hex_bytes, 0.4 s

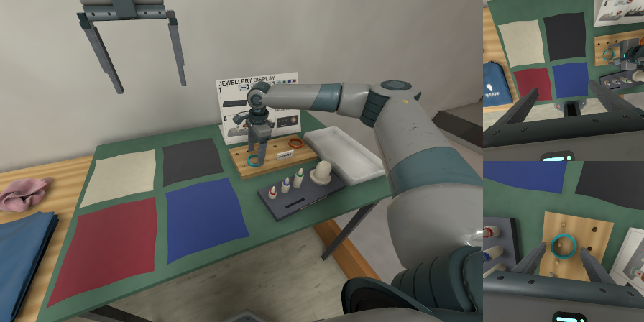R 59 506 572, 0 100 0, -35 0 94, 86. L -208 157 432, 0 100 0, 94 0 35, 128. Base. Head -20 43. Camera 567, 0 68 73, 100 0 0

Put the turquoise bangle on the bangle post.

7FB7FE8DF80080080054C800800800800800800000800800800800800
